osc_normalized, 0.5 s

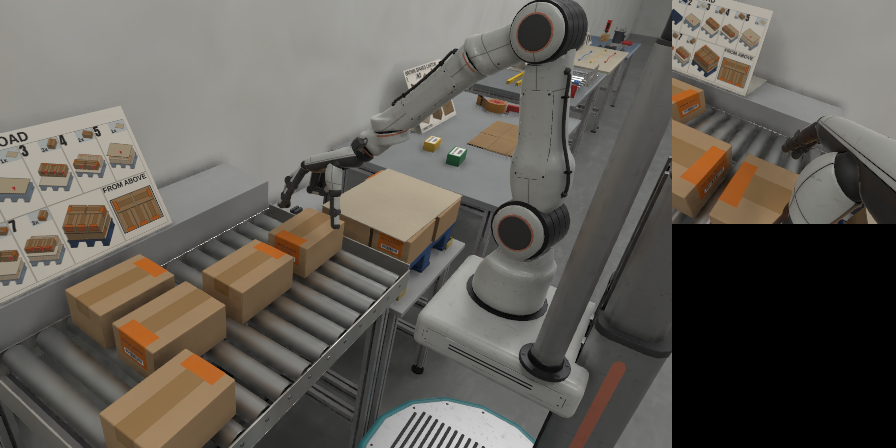R 568 36 196, 0 36 -93, 100 4 1, 135, tips 21 -12 176, 34 145 178, 9 145 178, -14 57 93, -30 55 84. Base. Camera -65 935 816, 45 -73 -51, -82 -56 9

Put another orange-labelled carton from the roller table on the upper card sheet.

[0.009, -0.005, -0.261, 0.007, 0.003, 0.000, -0.99, 0.000, 0.000, 0.000, 0.000, 0.000, 0.000, 0.000, 0.000, 0.000, 0.000, 0.000, 0.000, 0.000, 0.000, 0.000, 0.000, 0.000, 0.000]
